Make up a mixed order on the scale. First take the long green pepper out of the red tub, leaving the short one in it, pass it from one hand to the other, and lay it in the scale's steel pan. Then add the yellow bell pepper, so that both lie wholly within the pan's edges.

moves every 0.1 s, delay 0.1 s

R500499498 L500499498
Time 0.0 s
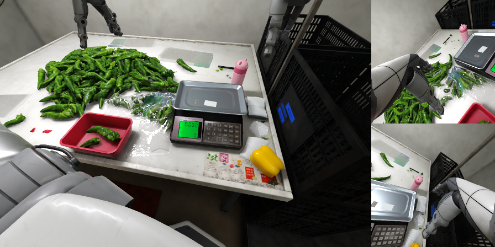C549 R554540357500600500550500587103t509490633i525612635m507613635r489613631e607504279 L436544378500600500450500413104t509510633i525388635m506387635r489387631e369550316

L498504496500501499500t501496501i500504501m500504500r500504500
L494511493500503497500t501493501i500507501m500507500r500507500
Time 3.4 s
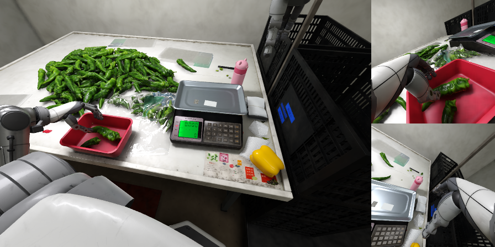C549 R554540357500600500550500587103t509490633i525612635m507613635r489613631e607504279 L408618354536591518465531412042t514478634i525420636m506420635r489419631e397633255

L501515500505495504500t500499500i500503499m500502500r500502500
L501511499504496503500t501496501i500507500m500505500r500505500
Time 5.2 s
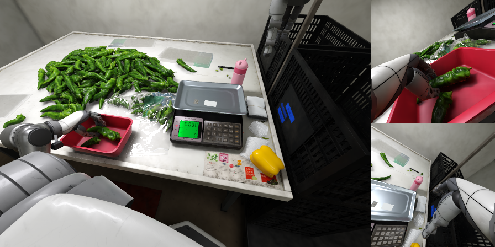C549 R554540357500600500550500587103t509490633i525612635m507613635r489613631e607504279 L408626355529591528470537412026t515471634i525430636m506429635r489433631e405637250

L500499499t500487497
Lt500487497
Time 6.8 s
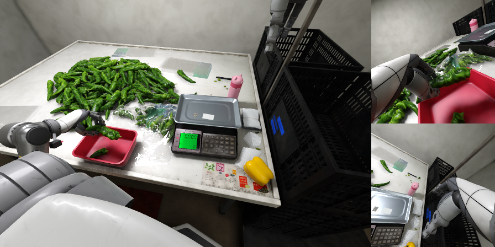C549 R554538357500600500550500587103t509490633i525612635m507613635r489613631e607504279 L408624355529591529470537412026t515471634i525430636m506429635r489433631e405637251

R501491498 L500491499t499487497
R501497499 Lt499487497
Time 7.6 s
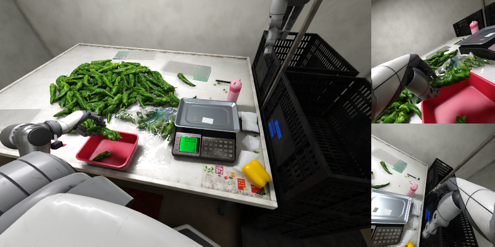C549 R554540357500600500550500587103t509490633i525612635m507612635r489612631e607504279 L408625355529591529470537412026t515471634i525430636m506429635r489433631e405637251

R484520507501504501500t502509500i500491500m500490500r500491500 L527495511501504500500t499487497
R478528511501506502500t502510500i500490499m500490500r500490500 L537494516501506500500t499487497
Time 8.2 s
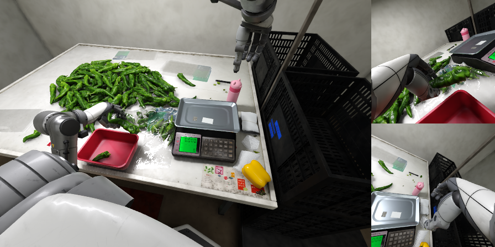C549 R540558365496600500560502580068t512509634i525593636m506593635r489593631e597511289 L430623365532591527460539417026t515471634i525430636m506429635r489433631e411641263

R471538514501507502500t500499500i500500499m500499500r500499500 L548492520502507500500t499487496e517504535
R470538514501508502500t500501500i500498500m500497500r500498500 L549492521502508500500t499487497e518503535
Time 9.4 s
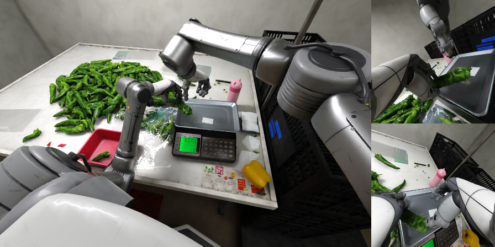C549 R506602383489599505580506559055t513515634i525587635m506587635r489587631e556537306 L491616392539590520436542436026t515471634i525430636m506429635r489433631e437640303

R500499498 L515496506t498487497
Lt498487497
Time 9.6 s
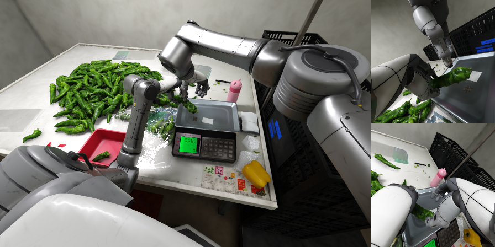C549 R506603383490599506581505559055t513515634i525587635m506587635r489587631e554538306 L496616394540590519434543438026t515471634i525430636m506429635r489433631e440639306

Lt498486497
L500499498t498486497
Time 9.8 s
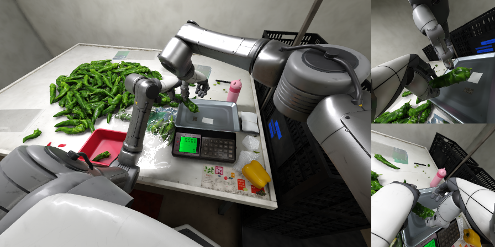C549 R506603383490599506581505559055t513515634i525587635m506587635r489587631e554538306 L496616394540589519434543438026t515472634i525430636m506429635r489433631e441638308

Lt498486496
Lt498486496
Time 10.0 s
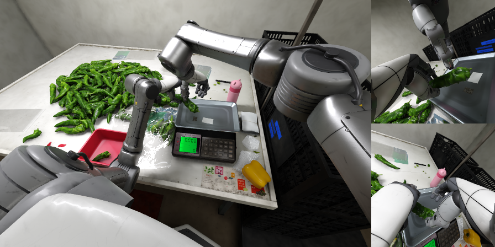C549 R506603383490599506581505559055t513515634i525587635m506587635r489587631e554538306 L496616394540589520435543438026t515471634i525430636m506429635r489433631e441638307

Lt498487496
R501498497 Lt498487497
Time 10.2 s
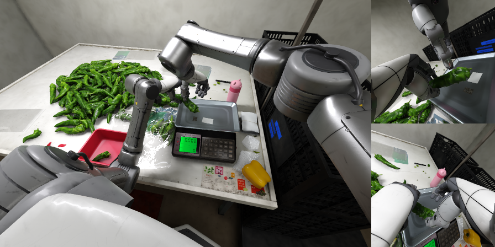C549 R506603383490599506581505559055t513515634i525587635m506587635r489587631e554538306 L496616394540589520435543438026t515471634i525430636m506429635r489433631e441638307

Lt497487497
Lt497487497
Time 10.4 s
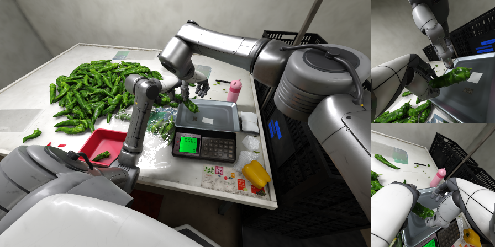C549 R506602383490599506581505559055t513515634i525587635m506587635r489587631e554538306 L496616394540589520435543438026t515472634i525430636m506429635r489433631e441638307

Lt497486496
Lt497486496
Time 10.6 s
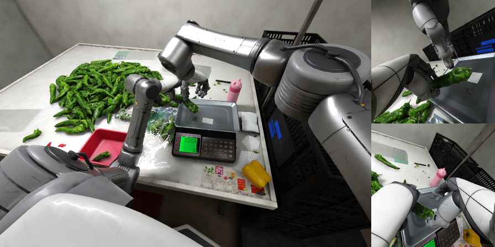C549 R506602383490599506581505559055t513515634i525587635m506587635r489587631e554538306 L496616394540589520435543438026t515472634i525430636m506429635r489433631e441638307

R500501499 Lt497486496
R500508499501499501500 Lt497487497
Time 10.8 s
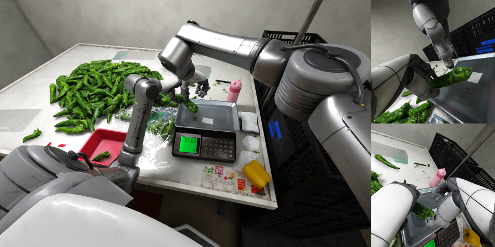C549 R506602383490599506581505559055t513515634i525587635m506587635r489587631e554538306 L496616394540589520435543438026t515471634i525430636m506429635r489433631e441638307

R500517500502499501500 Lt497487497
R500524500502499501500 Lt497487497
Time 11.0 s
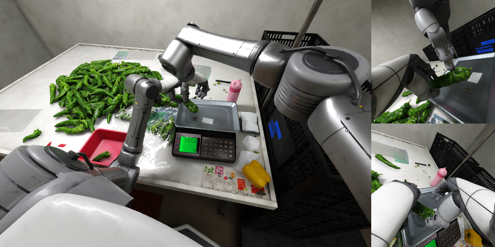C549 R506605383489599507580505560055t513515634i525587635m506587635r489587631e554539306 L496616394540589520435543438026t515472634i525430636m506429635r489433631e441638307

R499526500t500502500i500498500m500497500r500498500 Lt497486497
R498521500t501505500i500495500m500495500r500495500 Lt497486496
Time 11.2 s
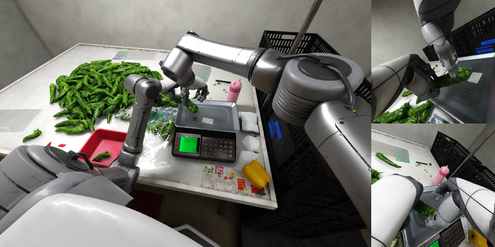C549 R506611384488599508580505560055t513515634i525587635m506587635r489587631e555541306 L496616394540589520435543438026t515472634i525430636m506429635r489433631e441638307

R498514499i500495500m500495500r500495500 L500498499t497486496
R499505499501500501500t501504500i500495500m500495500r500495500 Lt497486496
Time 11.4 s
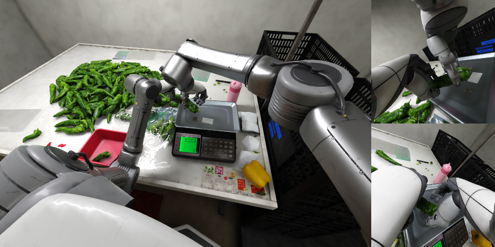C549 R505615384488599508580505560047t513519634i525583635m506583635r489583631e553545306 L496616394540589520435543438026t515471634i525430636m506429635r489433631e441638307

Rt501504500i500495500m500495500r500495500 Lt497487497
Ri500495500m500495500r500495500 Lt497487497
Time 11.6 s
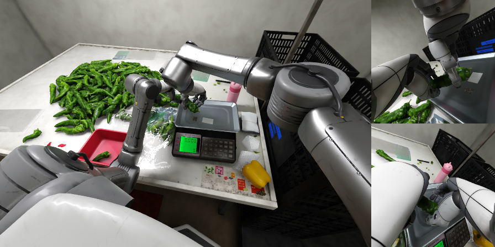C549 R505616384488599508580505560042t514521634i525580635m506579635r489580631e554546306 L496616394540589520435543438026t515471634i525430636m506429635r489433631e441638307

Rt501503500i500495500m500495500r500495500 Lt497487497
Rt501504500i500495500m500495500r500495500 Lt497486496
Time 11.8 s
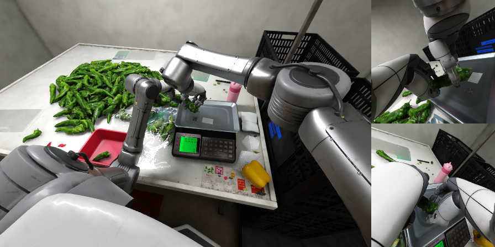C549 R505616384487599508580505560038t514523634i525577635m506577635r489578631e554546306 L496616394540589520435543438026t515472634i525430636m506429635r489433631e441638307

Ri500495500m500495500r500495500 Lt497486496
Rt500499500i500499500m500495500r500495500 Lt497486496
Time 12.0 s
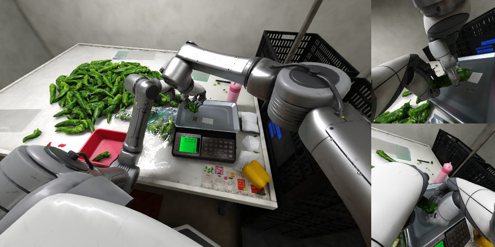C549 R505616384488599508580505560034t514524634i525575636m506574636r489575631e554546306 L496616394540589520435543438026t515472634i525430636m506429635r489433631e441638307

Rt500504499i500498499m500499499r500499500 Lt497486497
Rt501510498i500496499m500499499r500499500 Lt497486497
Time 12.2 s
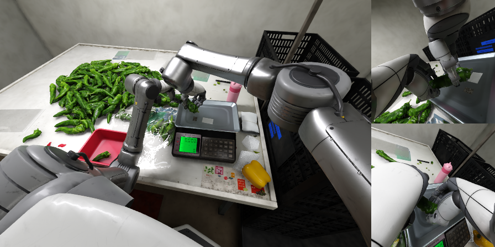C549 R505616384488599508580505560034t514523634i525574636m506572636r489573632e554546306 L496616394540589520435543438026t515472634i525430636m506429635r489433631e441638307

Rt501516497i499493499m500498499r500498499 Lt496486497i500508498
Rt501515497m500497499 Lt496486496
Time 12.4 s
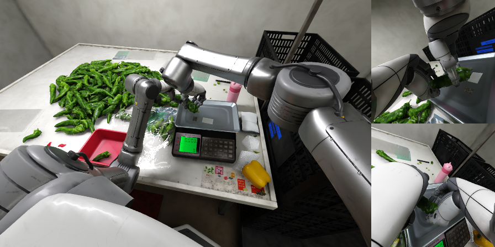C549 R505616384488599508580505560032t514524634i525574635m506573635r489574632e554546306 L496616394540589520434543438026t515472634i525430636m506429635r489433631e441638307

Rt501515497i499492498m500495499 Lt496486496
Rt501515497 Lt496486496
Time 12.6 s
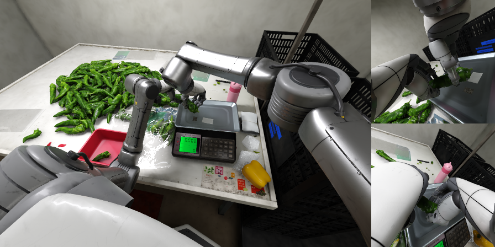C549 R505616384488599508580505560031t514525634i524573636m506573635r489573631e554546306 L496616394540589520435543438026t515472634i526430636m506429635r489433631e441638307

Rt501515497 Lt496487496
Rt501515497 Lt497491498i499505498m500502499
Rt501515497 Lt499498500i500501500m500501500r500501500
Rt501515497 Lt500501500i500499500m500499500r500499500
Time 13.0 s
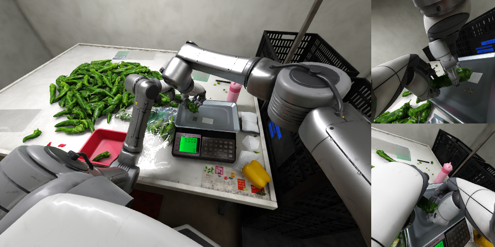C549 R505616384488599508580505560031t514525634i525573635m506572636r489573631e554545306 L496616394540589520435543438026t515472634i526430636m506429635r489433631e441638307

Rt501515497 L500498498
Rt501515497 Li500499500m500499500r500498500
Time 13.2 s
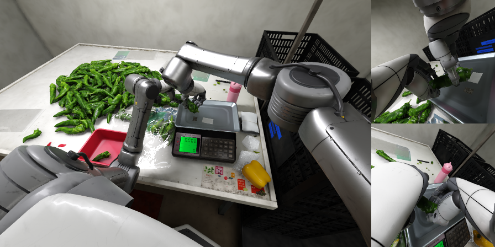C549 R505616384488599508580505560031t514525634i525573635m506572636r489573631e554546306 L496616394540589520435543438029t515473634i526429636m506428635r489433631e441638307

Rt501515497 Lt500501500i500499500m500499500
Rt501515497 Lt499503500i500496500m500496500r500496500
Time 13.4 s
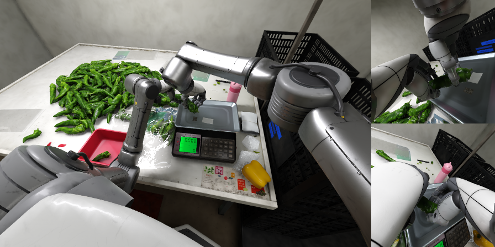C549 R505616384488599508580505560031t514525634i525573635m506572636r489573631e554546306 L496615394540589520435543438029t515474634i526428636m506428635r489432631e441638307

Rt501515497 Lt499507500i500491500m500493500r500490500
R502499498t501514497 L501499500501499500500t499509500i499489500m500490500r500486500
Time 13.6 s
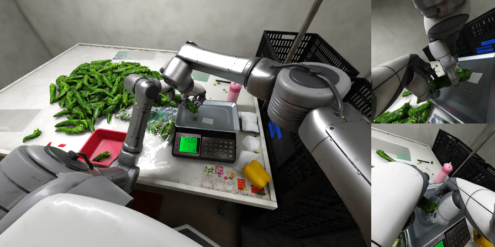C549 R505616384488599508580505560031t514525634i525573635m506572636r489573631e554546306 L496615394540589520435543438032t514475634i526427636m506426635r489430631e441638307

R506499498t501514497 L502498502502497501500t499506500r500489500
R513499498t501514497 L503497504503495501500r500494500
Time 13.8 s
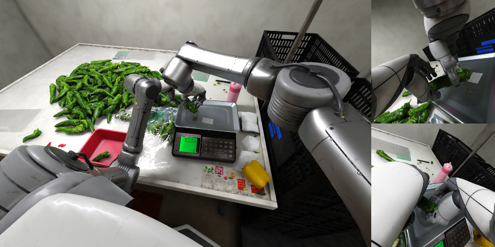C549 R505616384488599508580505560031t514525634i525573635m506572636r489573631e554546306 L496615394540589520435544438044t514480634i525420636m507420635r489422631e441638307

R522499498499499500500t501514496 L505495508504491502500
R530500499t500515496 L507493512505487502500m500499500
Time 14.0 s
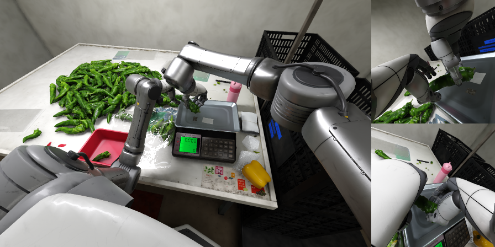C549 R509616384488599508580505560031t514525634i525573635m506572636r489573631e559545306 L497615396538589524438545436050t513483634i525416636m507417635r489416631e444639307

R538500501498497500500t500514497m500496498 L507489517506485503500
R543500502497495500500t500514497 L505484520507484504500
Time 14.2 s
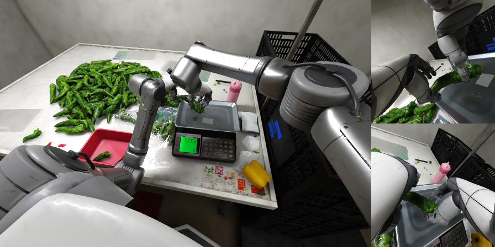C549 R515616384488599507579505561031t514526634i525573635m506572636r489573631e565545306 L498614400534589531444546431051t513483634i525416636m507416635r489416631e449639307

R546501505496493500500t500514497 L499478523506484504500
R544503507495492500500t500515497 L494473527505486503500
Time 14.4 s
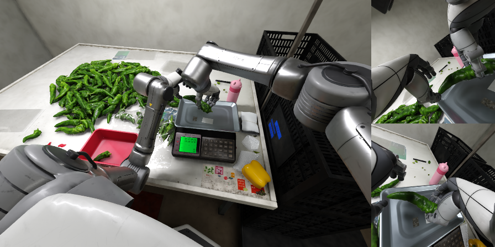C549 R524617385488599504576507564031t514525634i525573635m506572635r489573631e572545304 L498610405528588538450547427051t513483634i525416636m507416635r489416631e453637310

R535504507496493499500t500515497 L485470530504489503500
R523505505497495499500t500514497 L477470532504492502500
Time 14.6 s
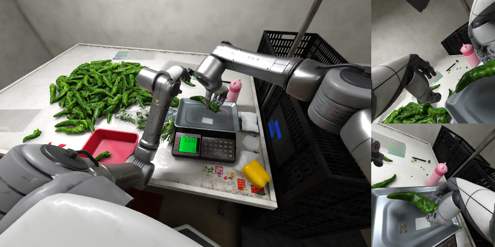C549 R531617386487599501573509568031t514525634i525573635m506572635r489573631e575545304 L497606409523588542455548425051t513483634i525416636m507416635r489416631e455636313

R514505502499497500500t500514497 L471470532503494501500
R510505500499498500500t500514497 L470470531502496501500
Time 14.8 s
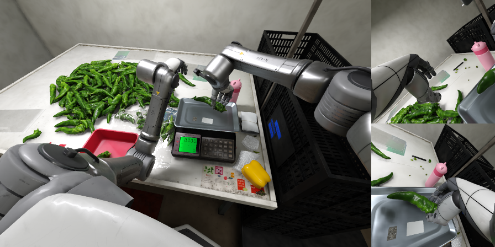C549 R536619387488599498570510570031t514525634i525573635m506572635r489573631e578546303 L492600416519587546459549423051t513483634i525416636m507416635r489416631e454632319

R507506500t500515497 L471471530502496501500e491477530
R505506500500499500500t500515497 L470472530502497501500e491476528
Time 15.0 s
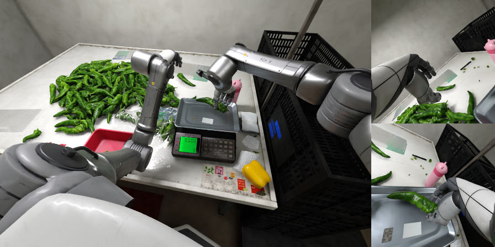C549 R539620387488599497569511571031t514525634i525573635m506572635r489573631e579547303 L486594423517586547461550423051t513483634i525416636m507416635r489416631e452628325

R503506499500499500500t500514497 L470473529501497501500
R502505499t500514497 L472475526501498501500
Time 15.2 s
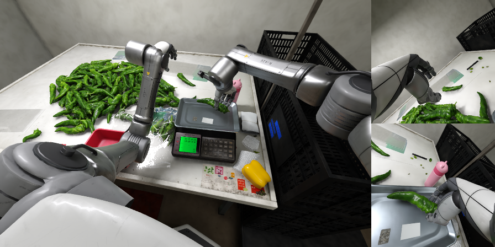C549 R540622388488599496569511572031t514525634i525573635m506572635r489573631e580548303 L479589430516586548462550422051t513483634i525416636m507416635r489416631e450623331

R501504498t500515497m500496499 L479481520501498501500
R501502498t500515497 L486487513
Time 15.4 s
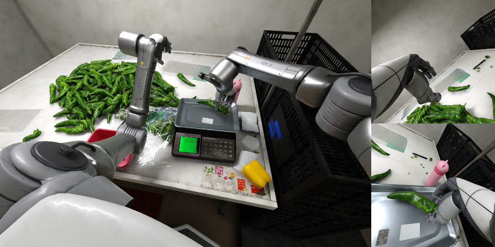C549 R540623388488599496568511572031t514525634i525573635m506572635r489573631e580549302 L473584436514586548463550422051t513483634i525416636m507416635r489416631e447617336

Rt500515497 L494492505501499500500
Rt500514496
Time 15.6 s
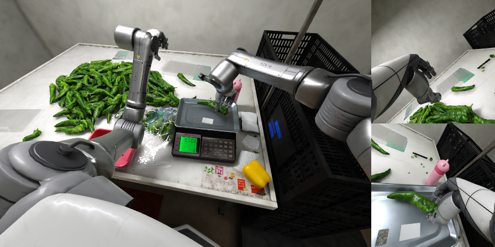C549 R540624388488599496568511572031t514526634i525573635m507572635r489573631e580549302 L470581440514586549464550421051t513483634i525416636m507416635r489416631e445614339

Rt500514496
Rt500514496 L500499498
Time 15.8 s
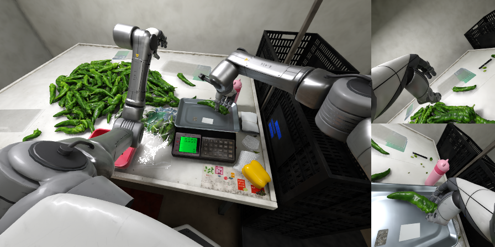C549 R540624388488599496568511572031t514525634i525573635m507572635r489573631e580550302 L470580440514586549464551422051t513483634i525416636m507416635r489416631e445614339

Rt500514497
Rt500514497
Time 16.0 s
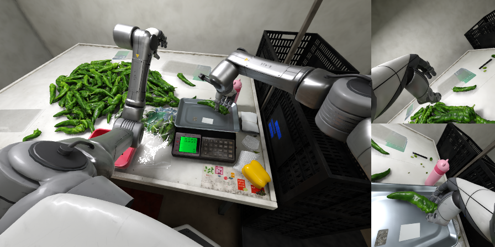C549 R540624388488599496568511572031t514525634i525573635m507572635r489573631e580550302 L469581440514586549464551422051t513483634i525416636m507416635r489416631e445614339

Rt500514497
Rt500514497
Rt500514497
Rt500514497
Rt500514497
R500499499t500514497
R500504499t500514497
R499510499501499501500t499514497
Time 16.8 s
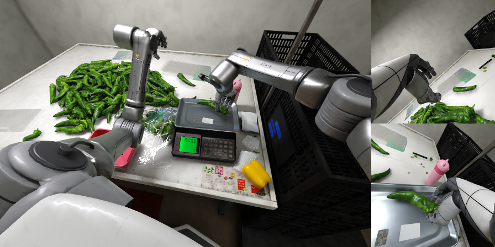C549 R540624388488599496568511572031t514525634i525573635m507572635r489573631e580550302 L469581440514586549464551422051t513483634i525416636m507416635r489416631e445614339

R500513499t499514497
R500512498t499514497 L501499498
